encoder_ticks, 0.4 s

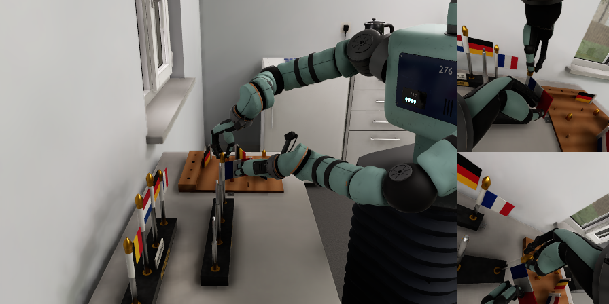R joints 44 61 -43 118 93 -145 165, 458 -319 166, 0 -1 -100, 52 -85 1, 5, tips 7 30 103, 22 48 105, 1 48 105. L joints 63 -2 -78 72 13 -34 136, 391 -300 116, -20 -83 -53, -97 23 0, 13, tips 13 -26 104, 18 -53 105, 4 -52 105. Torso joints 273. Base. Camera 841 601 589, -37 -85 -38, -92 40 -1
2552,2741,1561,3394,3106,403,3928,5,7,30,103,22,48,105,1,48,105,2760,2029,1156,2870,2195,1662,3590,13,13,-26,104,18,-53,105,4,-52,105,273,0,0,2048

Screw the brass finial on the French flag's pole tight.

2520,2769,1585,3432,3019,510,3774,13,8,25,103,22,54,105,0,53,105,2761,2029,1156,2872,2196,1659,3590,14,13,-27,105,17,-53,106,4,-52,105,272,0,0,2048
